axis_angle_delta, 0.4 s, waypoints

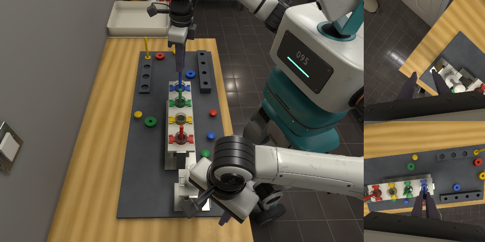R 452 -205 244, 0 0 -100, -57 -82 0, 10. L 547 268 195, 0 0 -100, 47 -88 0, 50. Base. Camera 691 401 777, -23 -57 -79, -93 36 2

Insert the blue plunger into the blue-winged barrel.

right position: 0.0 0.0 -4.8; rotation: 0.78 0.56 0.27 0.2; gripper: 0.0
left position: 0.0 0.0 0.0
